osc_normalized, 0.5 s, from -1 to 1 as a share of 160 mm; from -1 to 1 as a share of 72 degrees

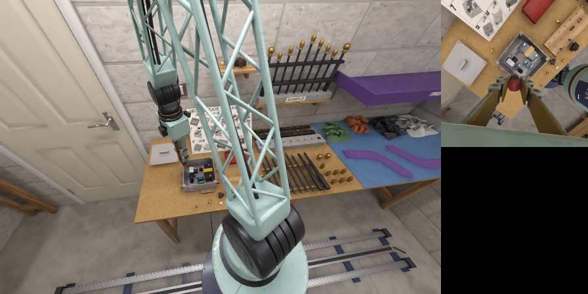R 497 -123 1051, 0 0 -100, -99 15 0, 32. Base. Head -51 47. Camera 31 148 1652, 43 -53 -73, -77 -63 0

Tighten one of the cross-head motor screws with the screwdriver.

[0.000, 0.000, -0.028, 0.001, 0.001, 0.112, 1.00, 0.000, 0.000, 0.000, 0.000, 0.000]
